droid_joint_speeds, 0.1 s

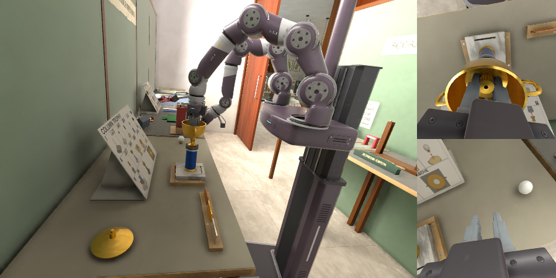R joints 7 18 63 98 -1 -40 0, 459 -235 157, 65 -7 -75, -11 -99 0, 24. L joints -23 29 31 84 0 36 -166, 450 22 220, 0 0 -100, 16 99 0, 25. Torso joints 830. Base. Camera 389 858 484, -1 -94 -33, -99 -3 11

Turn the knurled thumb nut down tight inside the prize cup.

[0.02, 0.01, 0.00, -0.01, -0.02, 0.00, 0.01, 0.74, -0.01, 0.01, -0.01, -0.01, -0.01, 0.01, 0.02, 0.62, 0.000, 0.000, 0.000, 0.00]
